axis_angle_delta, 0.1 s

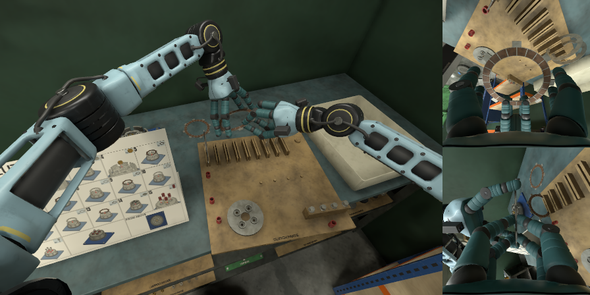R 561 8 260, 33 83 -44, -16 -41 -90, 0, tips 19 -6 130, 19 6 130, -19 6 130, -19 -6 130. L 580 52 242, -16 -40 -90, 92 -38 0, 112, tips 19 66 131, 19 -65 131, -19 -66 131, -19 66 131. Base. Head 10 50. Camera 131 13 644, 64 11 -76, 17 -98 0

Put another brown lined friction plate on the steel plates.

right position: 0.0 0.0 0.0; thumb: 0.0 1.9 -1.1; index: 0.0 -3.2 -2.4; middle: 0.0 -3.1 -2.4; ring: 0.0 3.2 -2.4
left gripper: 9.8; thumb: 0.0 -1.2 0.0; index: 0.0 1.1 0.0; middle: 0.0 1.2 0.0; ring: 0.0 -1.2 0.0
base: 0.0 0.0 0.0
